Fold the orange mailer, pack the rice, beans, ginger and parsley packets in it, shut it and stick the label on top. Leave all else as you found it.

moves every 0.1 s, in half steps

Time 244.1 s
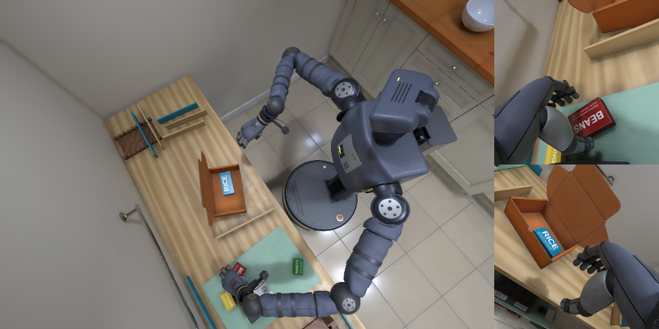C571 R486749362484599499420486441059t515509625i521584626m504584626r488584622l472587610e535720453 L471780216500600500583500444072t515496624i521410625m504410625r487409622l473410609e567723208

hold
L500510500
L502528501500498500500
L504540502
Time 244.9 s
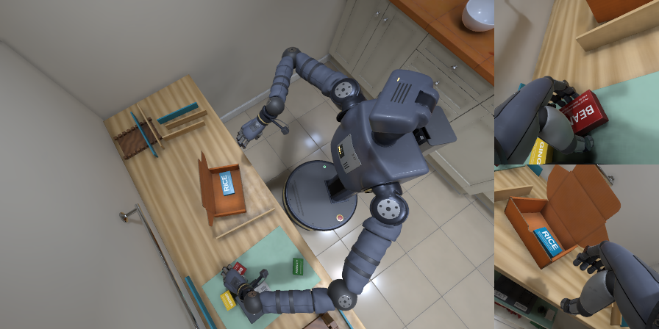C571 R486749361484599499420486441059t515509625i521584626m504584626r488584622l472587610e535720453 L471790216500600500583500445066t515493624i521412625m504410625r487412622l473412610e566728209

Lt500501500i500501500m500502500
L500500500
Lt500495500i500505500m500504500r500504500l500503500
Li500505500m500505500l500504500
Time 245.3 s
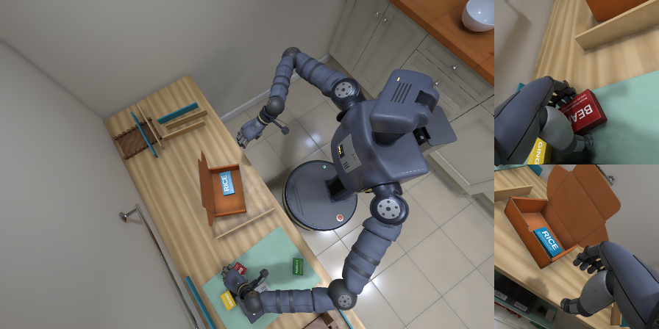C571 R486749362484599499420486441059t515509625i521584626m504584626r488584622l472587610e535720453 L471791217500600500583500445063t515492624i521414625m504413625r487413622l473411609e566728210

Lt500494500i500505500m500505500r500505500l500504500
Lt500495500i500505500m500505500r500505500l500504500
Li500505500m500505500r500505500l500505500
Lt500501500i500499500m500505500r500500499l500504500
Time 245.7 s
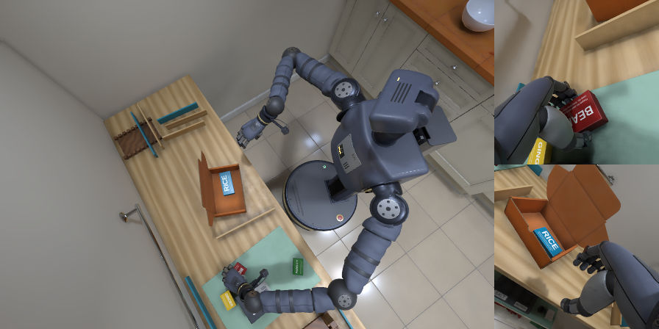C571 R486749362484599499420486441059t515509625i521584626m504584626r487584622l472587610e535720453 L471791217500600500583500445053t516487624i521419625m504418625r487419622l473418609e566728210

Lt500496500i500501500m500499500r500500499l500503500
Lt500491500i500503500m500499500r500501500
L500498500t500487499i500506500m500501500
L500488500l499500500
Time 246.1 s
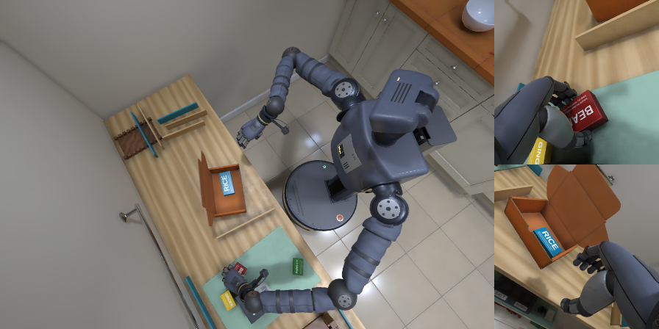C571 R486749362484599499420486441059t515509625i521584626m504584626r488584622l472587610e535720453 L471791217500600500583500445053t516486624i521419625m504418625r487419622l473420609e566728210

L500472500i500508499m500505499r500502500l500501500
L500442500t499489499
L500418500
L500406500i500506500m500503500e505458485
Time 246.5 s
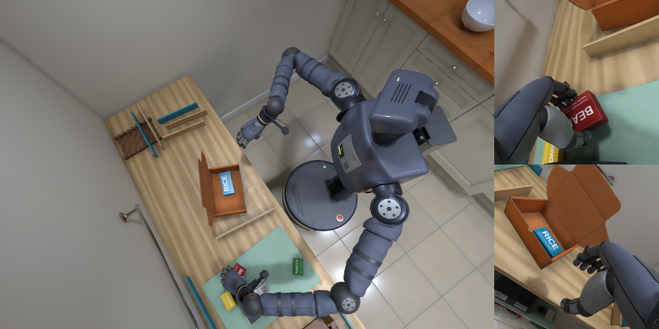C571 R486749361484599499420486441059t515509625i521584626m504584626r488584622l472587610e535720453 L471780216500600500583500445051t516486625i521420625m504419625r487419622l472420609e568723207

L501412503e501462487
L500446500e501478494
L500480500e499490497
hold
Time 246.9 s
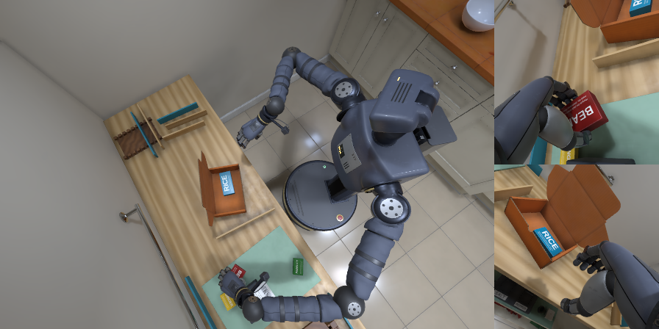C571 R486750362484599499420486441059t515509625i521584626m504584626r488584622l472587610e535720453 L471768217500600500583500445051t516486625i521419626m504419626r487419622l472420609e568718206

hold
hold
hold
L501500503
hold
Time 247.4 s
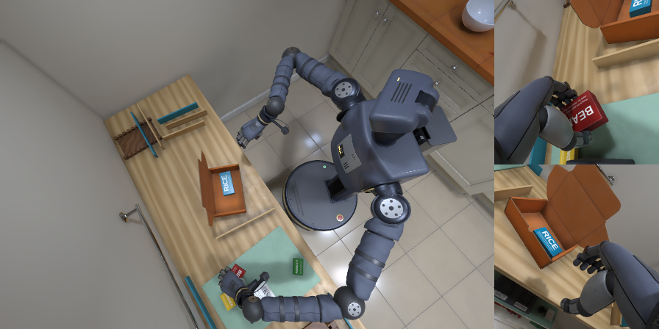C571 R486749362484599499420486441059t515509625i521584626m504584626r488584622l472587610e535720453 L471768217500600500583500445051t516486625i521419626m504419626r487419622l472420609e568718206

hold
hold
L499482530500494500500
L495470564500488500500
L491476588500482500500
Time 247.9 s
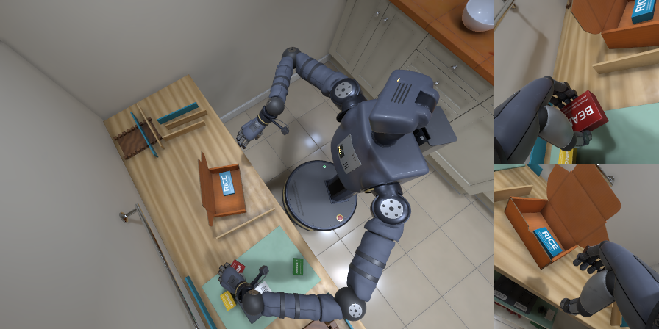C571 R486749361484599499420486441059t515509625i521584626m504584626r488584622l472587610e535720453 L470765223500600500586500449051t516486625i521420626m504419626r487419622l472420609e569717205

L492492601500480500500
L489498607500480500500
L489498607500478500500
L488498609502478501500
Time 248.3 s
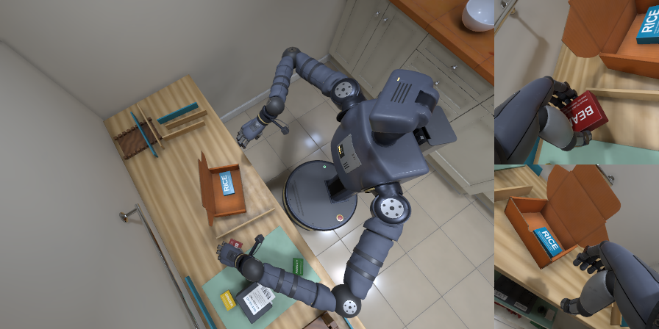C571 R486749361484599499420486441059t515509625i521584626m504584626r488584622l472587610e535720453 L468764246500600500593500462051t516486625i521420626m504419626r487419622l472420609e564717207

L488498609502478501500e454504530
L485498607500478500500e446502537
L483498606500478500500e439506547
L483500606500478500500e438510555
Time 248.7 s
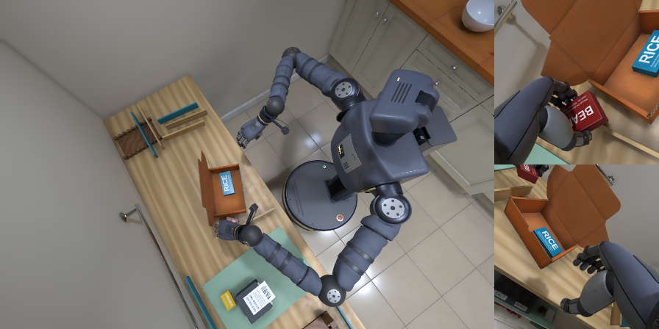C571 R486749362484599499420486441059t515509625i521584626m504584626r488584622l472587610e535720453 L465764269500600500598500478051t516486625i521420626m504419626r487419622l472420609e553719215

L483500606500478500500e437510562
L483500606500478500500e435508572
L481498606502478501500e435506581
L479496605502478501500e438504588
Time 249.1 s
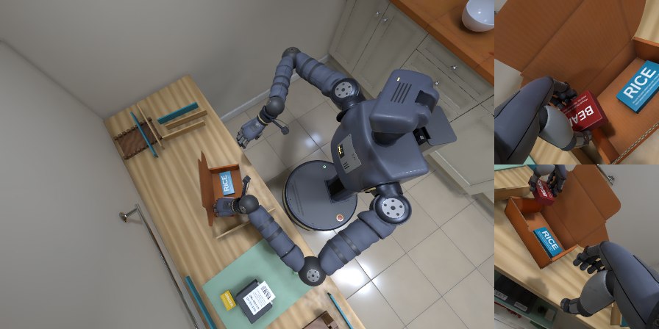C571 R486749362484599499420486441059t515509625i521584626m504584626r487584622l472587610e535720453 L460764292500600500600500495051t516486625i521420626m504419626r487419622l472420609e539720230

L479500605500478500500e445504594
L480502603500478500500t499488498i499506499l501501500e449500600
L482506599500480500500
L485524581500484500500
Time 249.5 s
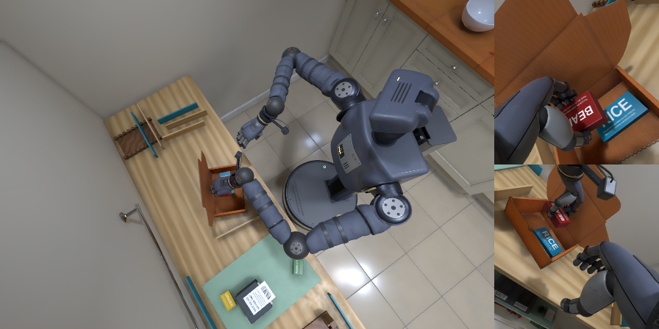C571 R486750362484599499420486441059t515509625i521584626m504584626r488584622l472587610e535720453 L456764315500600500599500511051t515486624i521419625m504419626r487419622l473420609e528721251

L490546557500488500500
L495570531
L497580512501498503500
L500568500
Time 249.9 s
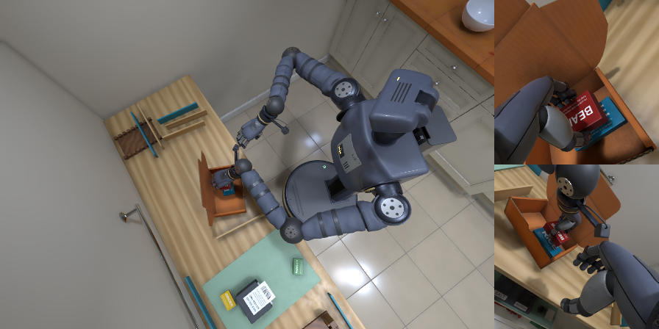C571 R486749362484599499420486441059t515509625i521584626m504584626r487584622l472587610e535720453 L454778323500600500599500517051t515486624i520419625m504419626r487419622l473420609e527728262

L501544498e505516504
L502522501500500500500
L502510501t499491499i500505500m500502499
Lt500497500i500502500m500501500r500501500
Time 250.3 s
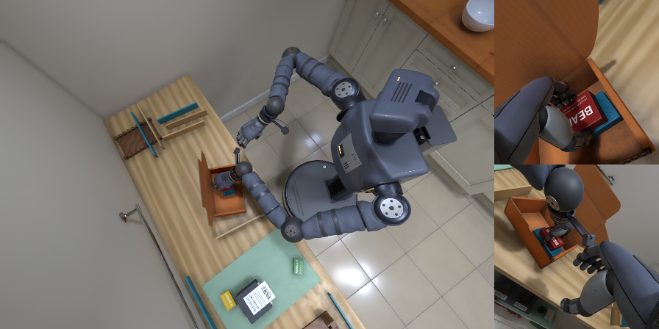C571 R486749362484599499420486441059t515509625i521584626m504584626r488584622l472587610e535720453 L454785323500600500599500517051t515486624i521419625m504419626r487419622l473420609e528730263

Lt500501500i500499500m500499500r500499500l500499500
Lt500502500i500498500m500498500r500497500l500498500
Lt500503500i500496500m500496500r500496500l500496500
Lt500504500i500496500m500495500r500495500l500496500
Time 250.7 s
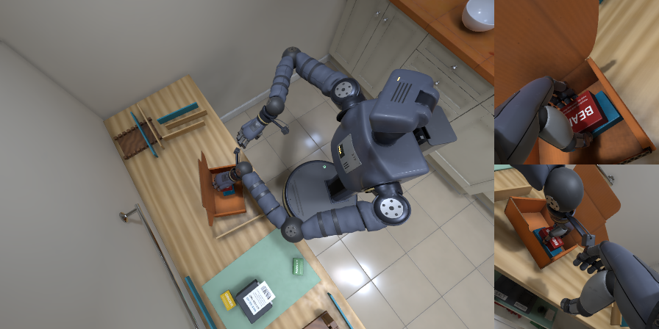C571 R486749362484599499420486441059t515509625i521584626m504584626r488584622l472587610e535720453 L454785323500600500599500517058t515489624i521416625m503416626r487416622l473417609e528730263

Lt500506500i500495500m500495500r500495500l500494500
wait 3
Ll500499500
hold
Ll500498500
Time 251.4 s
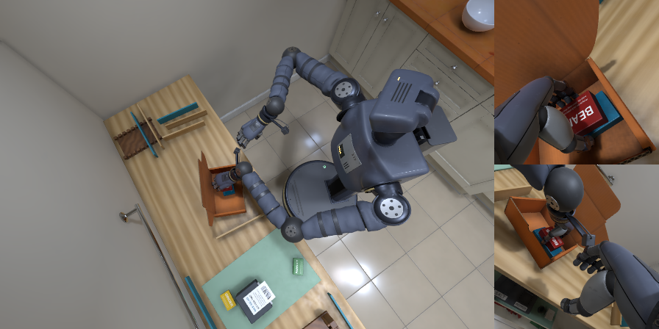C571 R486749362484599499420486441059t515509625i521584626m504584626r488584622l472587610e535720453 L454785323500600500599500517067t515494624i521412625m503412626r487412622l473411609e528730263

hold
hold
L500458500
L502418496
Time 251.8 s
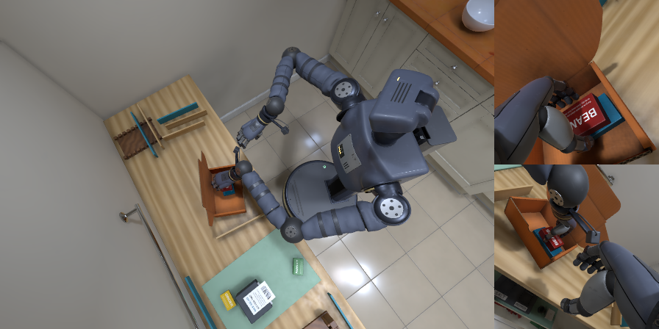C571 R486750362484599499420486441059t515509625i521584626m504584626r487584622l472587610e535720453 L454779323500600501599500517067t515494624i521412625m503412626r487412622l473411609e528729262

L502410486498498499500
L507428470t500499500l499499500e496464470
L511448450498496499500i500501500m501501500e502470457
L513468431497494497500i501500500m501500500r500501500e511482446
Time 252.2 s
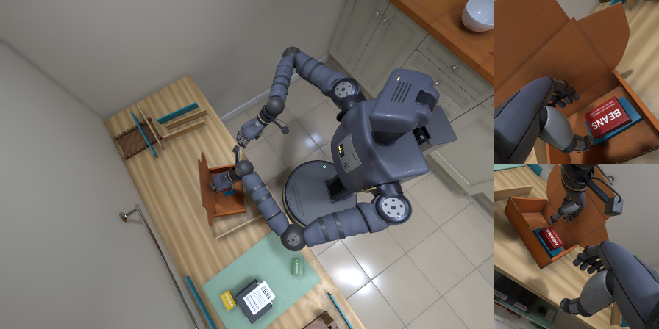C571 R486749362484599499420486441059t515509625i521584626m504584626r488584622l472587610e535720453 L456765315500600499598500519066t515494624i521412625m504412626r487412622l472411609e527721255

L516486415497492497500i500501500m500501500e520492437
L519496405497492497500t500499500l500501500e527498431
L518500401495492496500t500494500i500503500m500502500e531496431
L518500401495490498500t500499500i501500500m500500499r500501500e534496434
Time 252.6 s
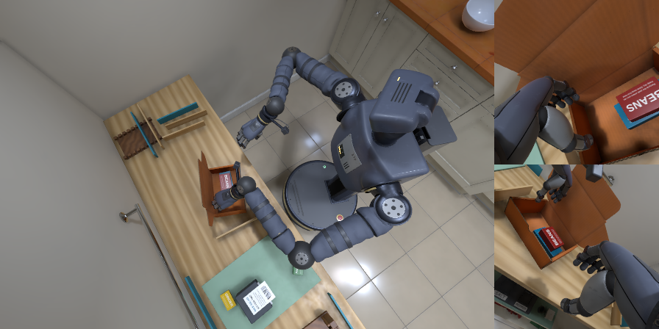C571 R486749362484599499420486441059t515509625i521584626m504584626r488584622l472587610e535720453 L460764294503600496597498526062t515491624i521414625m504413625r487413622l472412609e533720241

L518500401495490498500i500501500m500501500e535492437
L518500401495492496500
L516500402497492497500
L511500402497492497500t500499500
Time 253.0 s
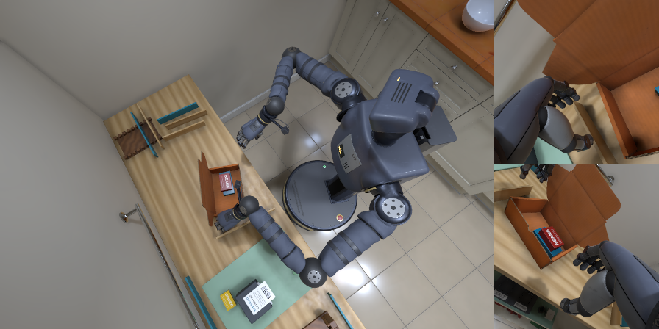C571 R486749362484599499420486441059t515509625i521584626m504584626r488584622l472587610e535720453 L464764272505600494595497532063t515492624i521414625m504414625r487413622l472412609e541719227

L507500402495492496500t500499500
L503500401495490498500
L497500400495490498500e531486466
L492500400495492498500e527482470
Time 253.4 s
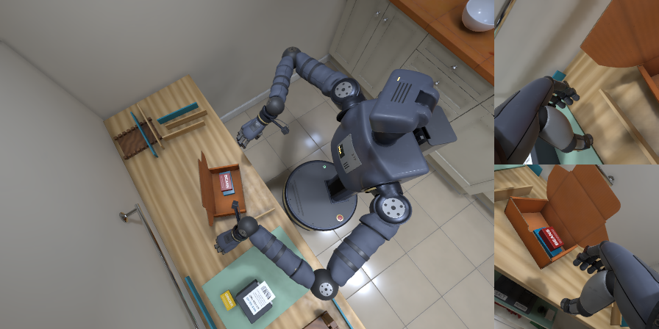C571 R486749362484599499420486441059t515509625i521584626m504584626r487584622l472587610e535720453 L464764250508599491592496538062t515492624i521414625m504414626r487413622l472412609e549717219

L490498401496492498500
L487500402497492497500
L485500401495490496500
L483500400495490498500
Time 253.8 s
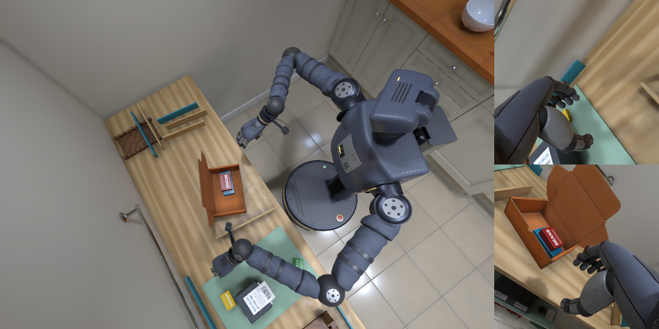C571 R486749362484599499420486441059t515509625i521584626m504584626r487584622l472587610e535720453 L461764229512599488589495545062t515492624i521414625m504414626r487413622l472412609e553716215

L483500400496492498500
L485500401496492498500
L485500401494492499500e496488500
L485504408494492499500
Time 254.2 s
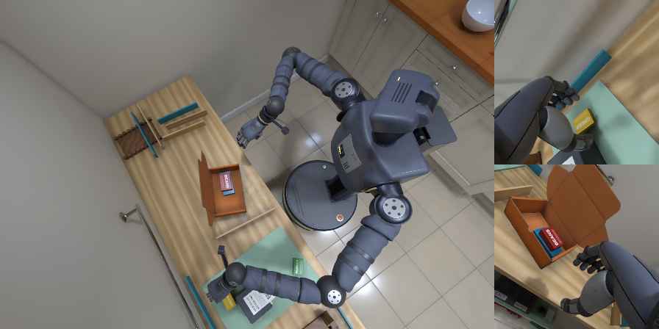C571 R486749361484599499420486441059t515509625i521584626m504584626r488584622l472587610e535720453 L459764209514598487587495550062t515492624i521414625m504414626r487413622l472412609e553714214

L488522424496492498500
L492544446498494499500
L495570467
L499582487
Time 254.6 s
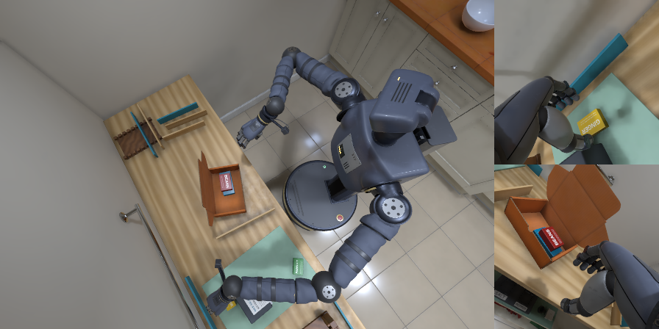C571 R486749362484599499420486441059t515509625i521584626m504584626r488584622l472587610e535720453 L457775196515598486585495553062t515492624i521414625m504414626r487413622l472411609e551717217

L501554498
L500518500
hold
L501498503498500499500
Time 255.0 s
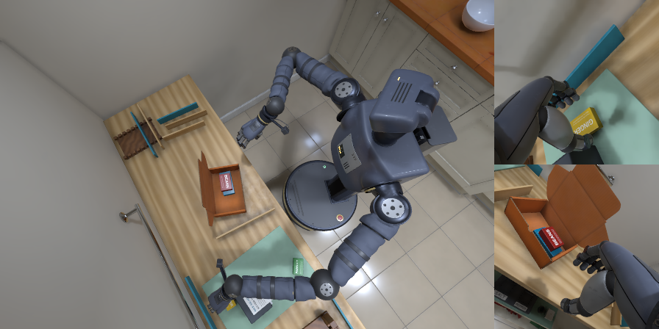C571 R486749362484599499420486441059t515509625i521584626m504584626r488584622l472587610e535720453 L457780196515598486584495553062t515492624i521414625m504414626r487413622l472411609e550720218

hold
hold
L502510496500498500500
L506520492
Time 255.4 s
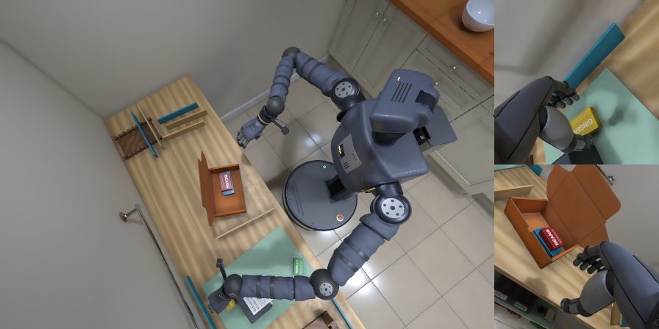C571 R486749362484599499420486441059t515509625i521584626m504584626r488584622l472587610e535720453 L457781196516598485584495554062t515492624i521414625m504414626r487413622l472411609e550720218

L509526491
L509528489
L506532492
L502532495t500497500i500504500m500504500r500504500l500504500
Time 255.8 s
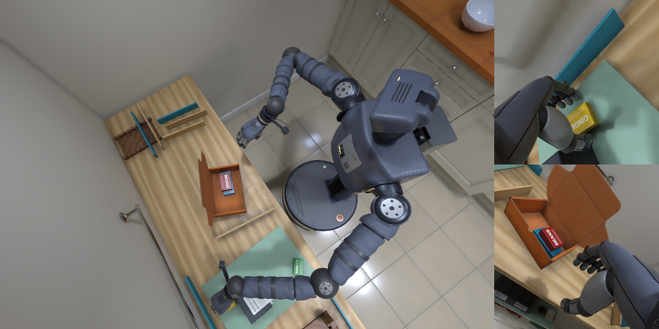C571 R486749361484599499420486441059t515509625i521584626m504584626r487584622l472587610e535720453 L458788194515598485584495554062t515491624i521415625m504414626r487414622l472412609e551723219

L503526499t500496500i500502500m500501500
L503516499t500497500i500503500m500503500
Lt500497500
Lt500493500i500504500m500503500
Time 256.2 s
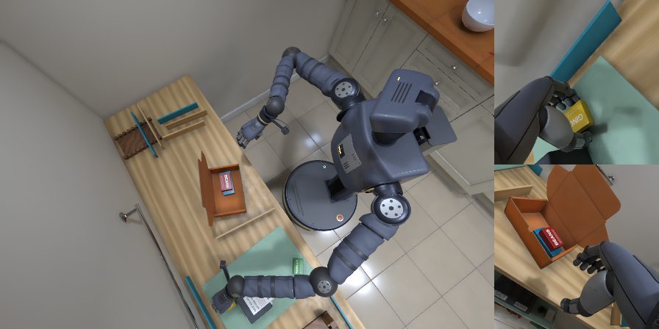C571 R486749362484599499420486441059t515509625i521584626m504584626r487584622l472587610e535720453 L459791194515598485584495554054t515487624i521418625m504418626r487417622l472416609e551725220

L500500500t500498500i500501500m500501500r500505500l500505500
Lt500494500i500504500m500503500r500507500l500507500
Lt500496500i500505500m500505500r500505500l500505500
Li500505500m500505500r500505500l500505500
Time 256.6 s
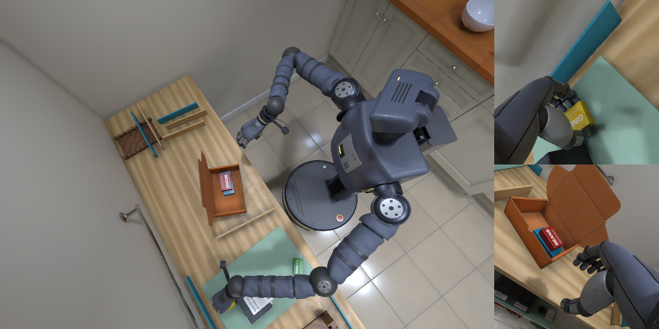C571 R486749362484599499420486441059t515509625i521584626m504584626r488584622l472587610e535720453 L459791194515598485584495554044t516481624i521423626m504422626r487423622l472422609e551725220

Lt499497500i500505500m500506500r500506500l500505500
Lt499501500i501500500m500506500l500505500
Li500499500m500502500r500500499l500505500
Lt500494499i500503499m500500499r500501499l500502500
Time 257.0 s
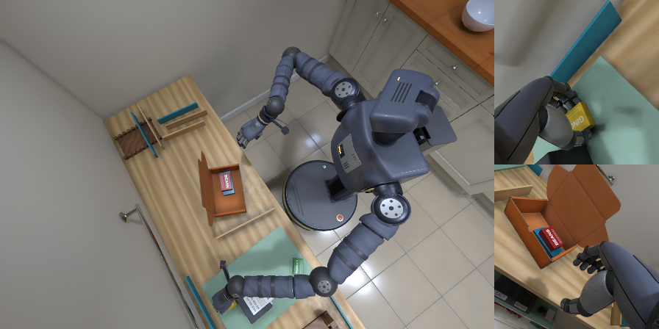C571 R486749362484599499420486441059t515509625i521584626m504584626r487584622l472587610e535720453 L459791194515598485584495554044t515484625i521424626m504426626r487427621l472428609e551725220

Lt501488498i500506499m500500499
Lt501486498i500507499m500502499
L500498500t500488498m500503499
L499488502m500504499
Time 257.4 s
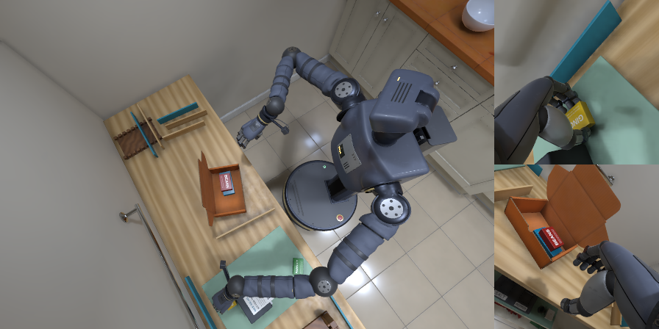C571 R486749362484599499420486441059t515509625i521584626m504584626r487584622l472587610e535720453 L459791194516598485584495554040t516480624i521425625m504425625r487426621l472429609e551725220

L495474506i500507499
L489454515e494474495
L484438521
L488434517
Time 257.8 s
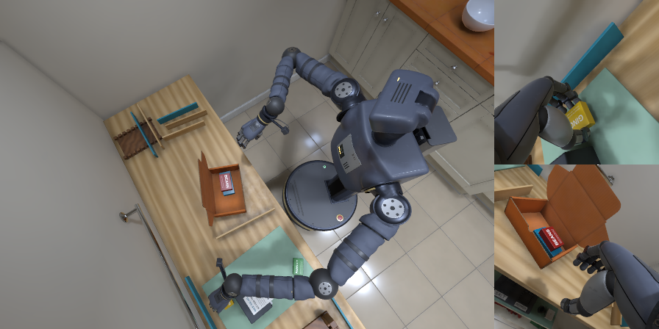C571 R486750362484599499420486441059t515509625i521584626m504584626r488584622l472587610e535720453 L456780197515598485584495554040t516480624i521425625m504425625r487426621l472428609e550720219

L494438508
L499442502
L499446502
L500466500
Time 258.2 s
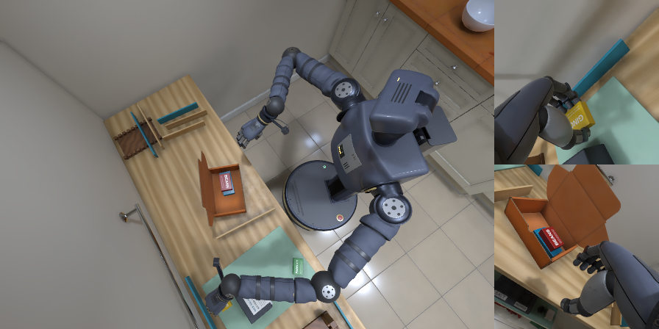C571 R486749361484599499420486441059t515509625i521584626m504584626r487584622l472587610e535720453 L456769198515598485584495554040t516480624i521425625m504425625r487426621l472428609e550715217

L500488500
hold
hold
hold
L507484529500502500500
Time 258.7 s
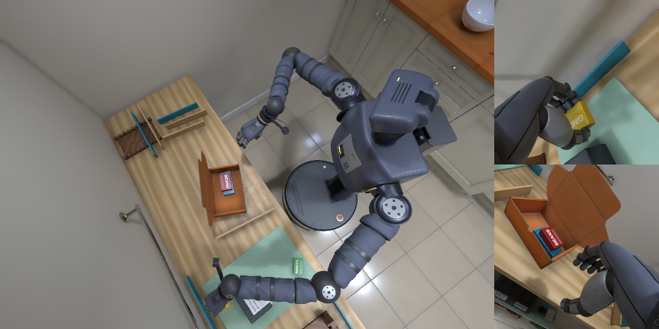C571 R486749361484599499420486441059t515509625i521584626m504584626r488584622l472587610e535720453 L456767198516598485584495554040t515480624i521425625m504425625r487426621l472428609e550715217

L510472560500506500500
L513476583500508500500
L516490597500510500500e507496494
L518500602500512500500
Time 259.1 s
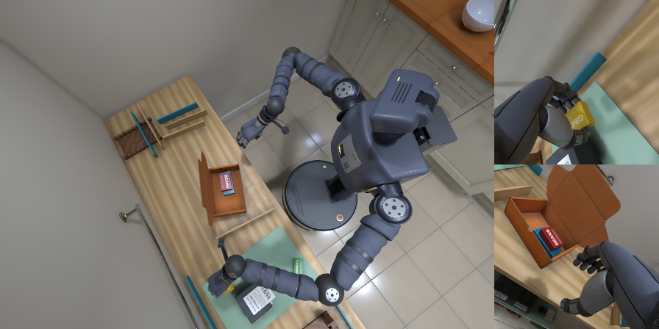C571 R486749362484599499420486441059t515509625i521584626m504584626r488584622l472587610e535720453 L458763214514598484587496549040t515480624i521425625m504425625r487426621l472428609e552714215

L518500602501512498500
L518502602501510498500
L518500602500510500500
L517500604502512501500e482500516
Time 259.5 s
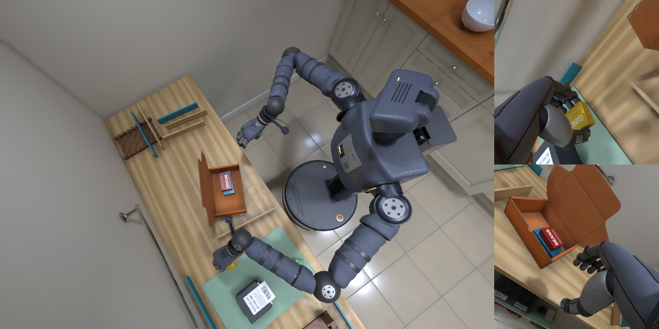C571 R486750362484599499420486441059t515509625i521584626m504584626r488584622l472587610e535720453 L462764239512598483591496541040t515480624i521425625m504425625r487426621l472428609e550716217

L513500602503512499500
L509500601501510498500
L507500602500510500500
L502500604500512500500
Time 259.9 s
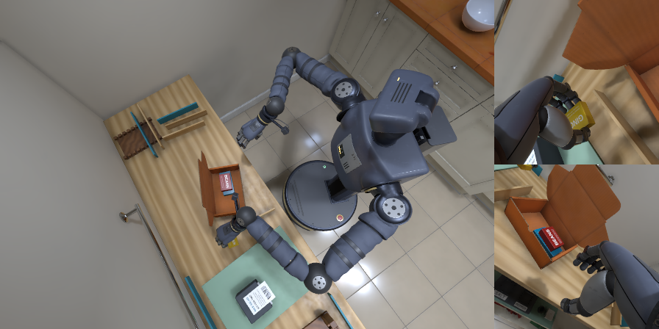C571 R486749362484599499420486441059t515509625i521584626m504584626r488584622l472587610e535720453 L464764262511598482594496533040t515480624i521425625m504425625r487426621l472428609e544717223

L496500601501512498500
L492500601501510498500e457500557
L487500602500510500500e456496564
L482502597500512500500
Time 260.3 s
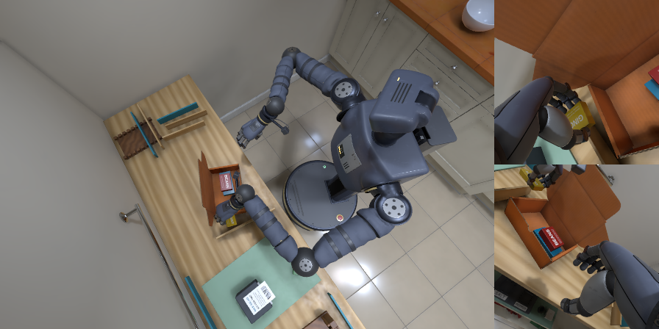C571 R486749362484599499420486441059t515509625i521584626m504584626r487584622l472587610e535720453 L462764284510598481597495525040t515480624i521425625m504425625r487426621l472428609e535717236

L480506592500510500500
L484520580500508500500
L488536565500508500500
L491558544502506501500
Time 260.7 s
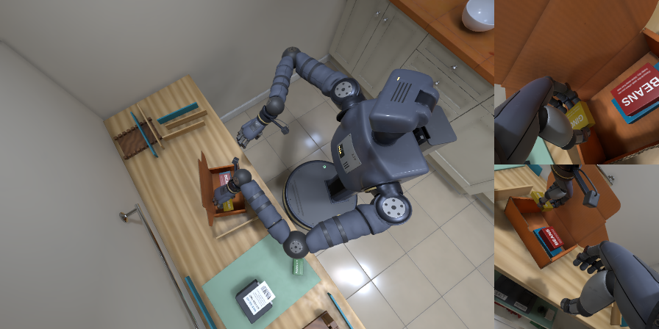C571 R486749362484599499420486441059t515509625i521584626m504584626r488584622l472587610e535720453 L458770300509598480598494519040t515480624i521425625m504425625r487426621l472428609e529720249

L495574526e499530526
L497584512
L498584504
L502568501
